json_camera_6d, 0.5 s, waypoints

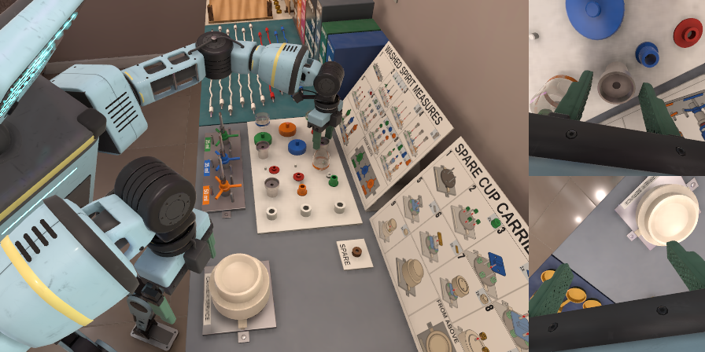R -118 166 568, 4 70 71, 41 -66 63, 110. L 176 -108 1088, 4 70 72, 64 -57 52, 55. Base. Camera 755, -4 -70 -71
{"right": {"position": [-0.118, 0.166, 0.568], "rotation": [-0.911, -0.268, 0.313, 0.410, -0.663, 0.626], "gripper": 0.110}, "left": {"position": [0.176, -0.108, 1.088], "rotation": [-0.770, -0.437, 0.465, 0.637, -0.568, 0.521], "gripper": 0.055}, "base": [0.000, 0.000, 0.000]}

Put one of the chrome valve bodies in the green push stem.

{"right": {"position": [-0.118, 0.166, 0.568], "rotation": [-0.911, -0.268, 0.313, 0.410, -0.663, 0.626], "gripper": 0.110}, "left": {"position": [0.177, -0.102, 1.094], "rotation": [-0.770, -0.436, 0.466, 0.637, -0.568, 0.521], "gripper": 0.055}, "base": [0.000, 0.000, 0.001]}
